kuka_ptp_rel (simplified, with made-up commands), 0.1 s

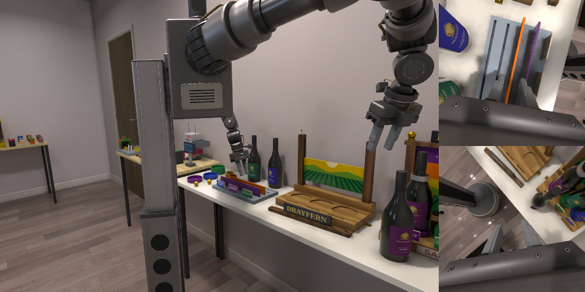R joints 111 48 -125 105 -53 22 -127, 506 -292 391, -4 34 -94, 99 10 0, 40. L joints 55 77 -124 105 -8 -8 -134, 277 463 106, 19 -28 -94, -83 -56 0, 31. Torso joints 912. Base. Camera 20 -942 542, 9 98 -19, 99 -10 -4

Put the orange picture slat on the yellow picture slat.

R: PTP_REL {A1 -0.02, A2 -0.04, A3 -0.01, A4 -0.09, A5 0.00, A6 0.05, A7 -0.04}
L: PTP_REL {A1 -0.36, A2 -0.38, A3 -0.04, A4 -0.40, A5 0.39, A6 0.04, A7 0.05}
